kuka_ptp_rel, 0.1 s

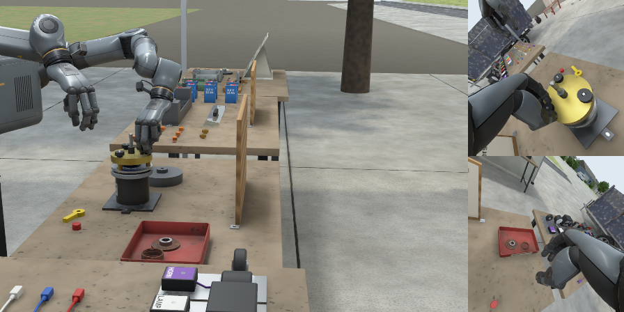R joints 127 84 -116 117 81 -67 79, 604 -264 292, 1 1 -100, 93 -37 1, 33, tips 17 22 123, 26 71 124, 6 71 124, -13 40 67. L joints 94 55 -84 93 124 -51 -36, 596 19 163, 1 -1 -100, -11 99 -1, 18, tips 23 -28 123, 25 -65 125, 6 -60 124, -13 -42 57. Torso joints 542. Base. Camera 1490 -1343 591, -40 87 -27, 91 42 1

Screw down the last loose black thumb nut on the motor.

R: GRIP(32.9)
L: GRIP(22.9)
L: SET_thumb({thumb_x -0.4, thumb_y 2.1, thumb_z 0.0})
L: SET_index({index_x 0.6, index_y -2.1, index_z 0.0})
L: SET_middle({middle_x 0.0, middle_y -3.5, middle_z 0.0})
